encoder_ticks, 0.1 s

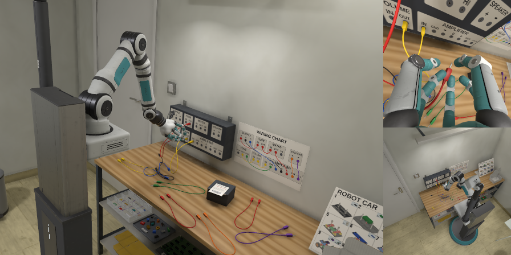R joints -20 41 120 59 -36 90, 635 78 1006, 69 -29 -67, -58 -76 -27, 40, tips 0 -36 147, 35 -11 147, 21 29 147, 3 11 145, -4 -10 144. Torso joints 837. Base. Camera -544 -1134 1688, 68 65 -34, 71 -70 9
1817,2515,3415,2723,1637,3068,40,0,-36,147,35,-11,147,21,29,147,3,11,145,-4,-10,144,837,0,0,2048

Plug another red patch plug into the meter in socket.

1832,2474,3410,2583,1688,3049,25,0,-36,147,35,-12,147,21,29,147,0,-3,140,2,4,138,837,0,0,2048
